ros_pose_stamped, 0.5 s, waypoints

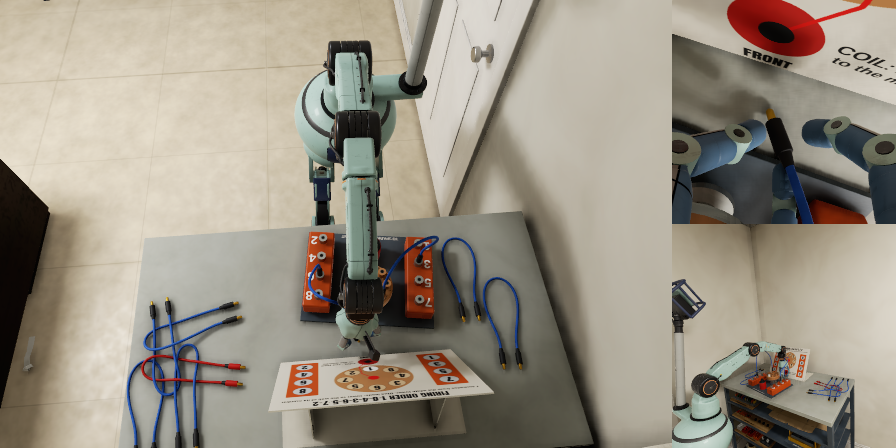R 667 -53 44, 1 -5 -100, -21 -98 4, 30, tips 0 -23 146, 20 12 147, -20 12 147. Base. Camera 1010 -122 1213, -49 4 -87, 8 100 0
pose: {position: {x: 0.6668, y: -0.0529, z: 0.0438}, orientation: {x: 0.994, y: -0.105, z: 0.008, w: 0.022}}
gripper: {position: 0.0300}
thumb: {thumb_x: 0.0000, thumb_y: -0.0228, thumb_z: 0.1465}
index: {index_x: 0.0197, index_y: 0.0115, index_z: 0.1466}
middle: {middle_x: -0.0202, middle_y: 0.0118, middle_z: 0.1468}
base: {forward: 0.0000, left: 0.0000, turn_left: 0.000}

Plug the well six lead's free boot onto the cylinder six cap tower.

pose: {position: {x: 0.6611, y: -0.0559, z: 0.0300}, orientation: {x: 0.981, y: -0.187, z: 0.041, w: 0.001}}
gripper: {position: 0.0303}
index: {index_x: 0.0203, index_y: 0.0121, index_z: 0.1469}
middle: {middle_x: -0.0198, middle_y: 0.0114, middle_z: 0.1468}
base: {forward: 0.0000, left: -0.0001, turn_left: 0.000}
